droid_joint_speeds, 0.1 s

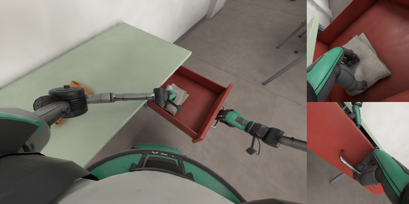R joints 67 79 -121 93 34 37 11, 377 -322 694, 38 26 -89, 46 78 43, 0, tips 14 39 124, 20 50 126, 4 47 125, -13 53 122, -27 49 109. L joints 54 26 -87 95 20 -53 55, 444 -35 690, -2 1 -100, -86 50 2, 58, tips 15 -10 124, 21 -84 126, 4 -83 125, -13 -84 122, -28 -85 109. Torso joints 244. Base. Head 9 54. Camera 123 11 1278, 47 9 -88, 15 -99 -2

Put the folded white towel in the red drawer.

[0.00, 0.00, 0.00, 0.00, 0.00, 0.00, 0.00, 1.00, 0.000, 0.000, 0.000, 0.000, 0.000, 0.000, 0.000, 0.000, 0.000, 0.000, 0.000, 0.000, 0.000, 0.000, 0.000, -0.05, 0.07, -0.01, 0.11, -0.13, -0.01, 0.06, 0.39, 0.000, 0.000, 0.000, 0.000, 0.000, 0.000, 0.000, 0.000, 0.000, 0.000, 0.000, 0.000, 0.000, 0.000, 0.000, 0.000, 0.000, 0.000, 0.00, 0.00, 0.00]
